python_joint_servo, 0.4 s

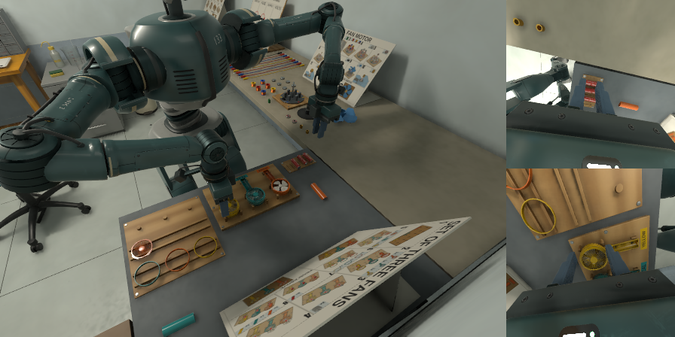R joints 93 43 -111 123 -98 72 10, 354 -146 52, 0 1 -100, -95 33 0, 54. L joints 111 68 -123 124 -91 74 130, 361 284 91, 0 -1 -100, 97 -25 0, 19. Torso joints 381. Base. Camera 730 -356 592, -54 48 -69, 67 74 -2
right.servo_j([1.629, 0.753, -1.939, 2.148, -1.716, 1.265, 0.169])
right.gripper.move(0.054)
left.servo_j([1.937, 1.181, -2.154, 2.172, -1.585, 1.289, 2.265])
left.gripper.move(0.019)
torso.move(0.381)
base.move(0.000, 0.000, 0.000)

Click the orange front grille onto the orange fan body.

right.servo_j([1.695, 1.097, -2.036, 2.278, -1.760, 1.255, -0.058])
right.gripper.move(0.063)
left.servo_j([1.941, 1.181, -2.152, 2.174, -1.581, 1.294, 2.266])
torso.move(0.379)
